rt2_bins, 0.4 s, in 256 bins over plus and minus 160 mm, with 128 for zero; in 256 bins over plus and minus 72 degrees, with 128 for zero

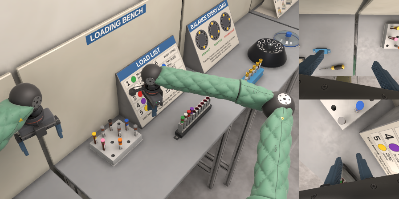R 755 -376 165, 0 0 -100, 98 -18 0, 33. L 733 100 328, 0 0 -100, 0 -100 0, 110. Camera 20 192 1142, 57 -43 -70, -60 -80 0

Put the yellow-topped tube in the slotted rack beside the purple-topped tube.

0 158 213 128 128 128 102 180 128 129 128 128 128 128 0
